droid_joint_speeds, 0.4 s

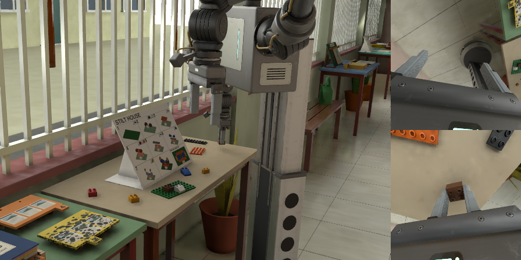R joints -22 69 -118 73 48 -9 -73, -178 -617 44, 0 0 -100, -20 -98 1, 30. L joints -29 128 20 115 -63 24 138, 426 468 466, 0 0 -100, 0 -100 0, 110. Torso joints 926. Base. Camera 893 1481 725, -39 -88 -26, -92 39 4

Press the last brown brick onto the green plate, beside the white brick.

[0.36, 0.31, 0.04, 0.97, -0.25, -0.39, -0.78, 1.00, 0.01, 0.00, 0.00, 0.02, 0.00, 0.00, 0.01, 0.00, 0.000, 0.000, 0.000, 0.000]
